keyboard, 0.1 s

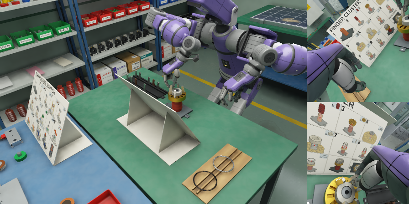R 44 624 1017, -2 100 -1, -99 -2 -15, 2, tips 15 35 124, 16 59 125, 6 45 64, -10 42 56. L 282 591 806, 0 100 0, 97 1 26, 33, tips 15 -22 124, 24 -71 125, 6 -71 125, -10 -40 66. Base. Camera 794, -4 58 81, 100 7 0

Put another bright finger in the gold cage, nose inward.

R> f2 x2
